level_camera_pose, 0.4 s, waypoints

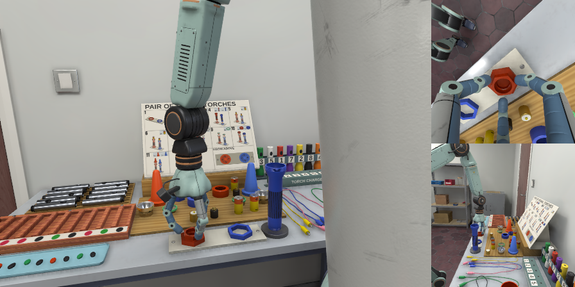R -64 312 560, 0 100 0, -50 0 87, 46, tips 0 -31 146, 26 15 146, -27 15 146. Base. Camera 351, -1 19 98, 100 3 0
R484578390500600500450500587046t500500500i500500500m500500500 B500500500

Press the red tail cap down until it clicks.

R484576390500600500450500587047i501501500
